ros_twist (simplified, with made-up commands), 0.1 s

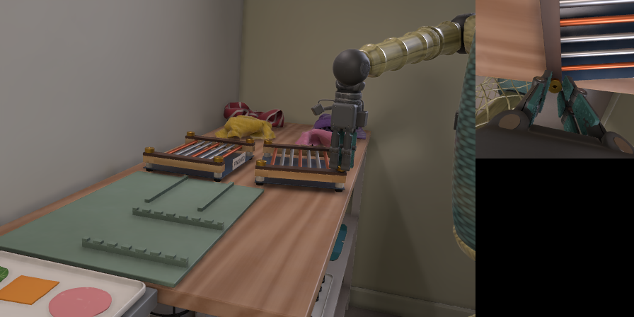R 464 -287 79, 0 0 -100, 2 -100 0, 22. Base. Camera 147 862 366, 46 -86 -24, -88 -48 5

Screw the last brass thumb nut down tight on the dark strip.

twist: {linear: {x: 0.000, y: 0.000, z: 0.000}, angular: {x: 0.00, y: 0.01, z: -1.91}}
gripper: {position: 0.012}
cmd_vel: {linear: {x: 0.000, y: 0.000}, angular: {z: 0.00}}
